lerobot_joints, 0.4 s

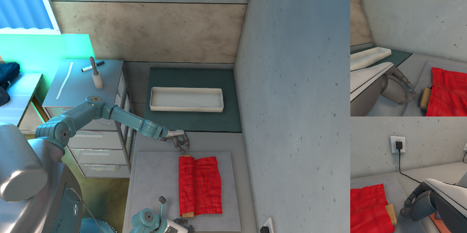R joints 83 8 -103 85 -159 74 -28, 598 42 30, 41 49 -77, 76 -65 -1, 4, tips 16 33 125, 16 60 125, 6 43 75. L joints 23 62 -26 102 26 -45 102, 573 405 31, 48 -42 -77, -65 -76 1, 4, tips 16 -33 124, 15 -60 126, 7 -43 74. Torso joints 267. Camera 567 -306 1194, -4 62 -79, 100 6 0
{"right_j1.pos": 83.0, "right_j2.pos": 7.5, "right_j3.pos": -102.6, "right_j4.pos": 85.3, "right_j5.pos": -158.7, "right_j6.pos": 74.3, "right_j7.pos": -28.3, "right_grip.pos": 4, "right_thumb_x.pos": 15.7, "right_thumb_y.pos": 32.6, "right_thumb_z.pos": 124.7, "right_index_x.pos": 15.7, "right_index_y.pos": 60.0, "right_index_z.pos": 125.2, "right_middle_x.pos": 6.2, "right_middle_y.pos": 43.4, "right_middle_z.pos": 74.6, "left_j1.pos": 23.1, "left_j2.pos": 62.3, "left_j3.pos": -26.3, "left_j4.pos": 102.5, "left_j5.pos": 26.0, "left_j6.pos": -45.2, "left_j7.pos": 102.2, "left_grip.pos": 4, "left_thumb_x.pos": 15.5, "left_thumb_y.pos": -33.1, "left_thumb_z.pos": 124.5, "left_index_x.pos": 15.4, "left_index_y.pos": -60.3, "left_index_z.pos": 125.8, "left_middle_x.pos": 6.6, "left_middle_y.pos": -43.4, "left_middle_z.pos": 74.0, "t1.pos": 266.9}

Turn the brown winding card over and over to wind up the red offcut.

{"right_j1.pos": 82.6, "right_j2.pos": 5.8, "right_j3.pos": -102.7, "right_j4.pos": 84.0, "right_j5.pos": -158.8, "right_j6.pos": 74.7, "right_j7.pos": -28.1, "right_grip.pos": 4, "right_thumb_x.pos": 15.6, "right_thumb_y.pos": 33.0, "right_thumb_z.pos": 124.6, "right_index_x.pos": 15.3, "right_index_y.pos": 60.7, "right_index_z.pos": 125.5, "right_middle_x.pos": 6.1, "right_middle_y.pos": 43.3, "right_middle_z.pos": 74.5, "left_j1.pos": 23.0, "left_j2.pos": 61.6, "left_j3.pos": -26.3, "left_j4.pos": 103.2, "left_j5.pos": 25.0, "left_j6.pos": -46.1, "left_j7.pos": 102.7, "left_grip.pos": 4, "left_thumb_x.pos": 15.1, "left_thumb_y.pos": -32.7, "left_thumb_z.pos": 124.5, "left_index_x.pos": 15.2, "left_index_y.pos": -60.2, "left_index_z.pos": 125.8, "left_middle_x.pos": 6.6, "left_middle_y.pos": -43.4, "left_middle_z.pos": 74.1, "t1.pos": 266.9}
